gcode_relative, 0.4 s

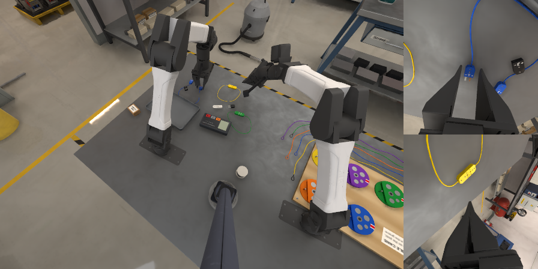R 518 120 60, 40 64 -65, -5 73 68, 0. L 425 311 19, 2 0 -100, -16 99 0, 29. Camera -103 30 626, 42 22 -88, 46 -89 0

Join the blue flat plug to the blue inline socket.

T2 G91 G1 X1.2 Y-0.1 Z-6.6 A0.0 B0.6 C0.1 S28.5
